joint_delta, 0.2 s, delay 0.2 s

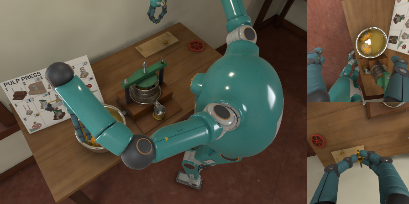R joints 132 79 -106 92 117 -88 -16, 497 -310 334, 1 0 -100, 63 77 1, 6, tips 0 -10 145, 12 11 146, -12 16 147. L joints 116 83 -77 77 -74 108 -23, 498 405 392, 0 0 -100, 71 -70 0, 126, tips 0 88 137, 12 -87 139, -12 -87 139. Torso joints 454. Base. Camera 108 682 1104, 21 -52 -83, -92 -40 2

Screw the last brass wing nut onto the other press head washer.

R520451554568525493324494t500512495i500494498m500487495 L500501500500500500500500t500499501i500501500m500501500 B500500500
